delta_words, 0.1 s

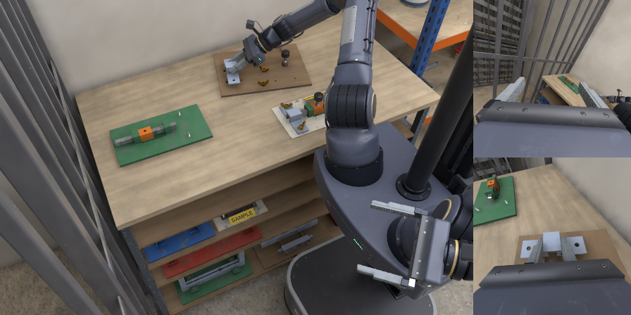R -58 949 1198, -81 58 -12, -15 0 99, 32. L 210 691 378, -93 7 36, 33 -29 90, 110. Base. Camera 1003, -3 77 64, 100 4 0

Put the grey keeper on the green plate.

R left 21 up 21 near 33 ccw 2 close 32 L near 1 tipaway 0 B500500500
